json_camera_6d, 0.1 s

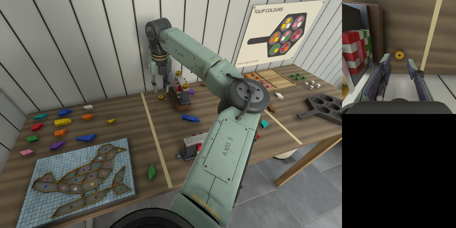R -48 -122 712, -3 64 76, -94 24 -23, 37. Base. Camera 487, 0 -71 -71
{"arm": {"position": [-0.048, -0.122, 0.712], "rotation": [0.332, 0.727, -0.601, -0.943, 0.237, -0.233], "gripper": 0.037}, "base": [0.000, 0.000, 0.000]}

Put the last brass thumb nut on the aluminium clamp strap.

{"arm": {"position": [-0.049, -0.113, 0.719], "rotation": [0.331, 0.727, -0.602, -0.943, 0.237, -0.233], "gripper": 0.037}, "base": [0.000, 0.000, 0.000]}
